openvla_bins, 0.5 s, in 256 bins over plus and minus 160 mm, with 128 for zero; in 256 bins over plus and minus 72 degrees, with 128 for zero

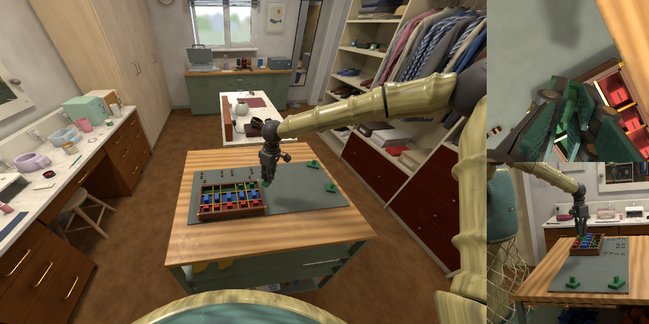R 112 65 785, 0 78 63, -63 50 -60, 11. Base. Camera 720, 0 -77 -63

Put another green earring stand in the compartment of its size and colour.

37 128 139 128 92 98 1 128 128 128
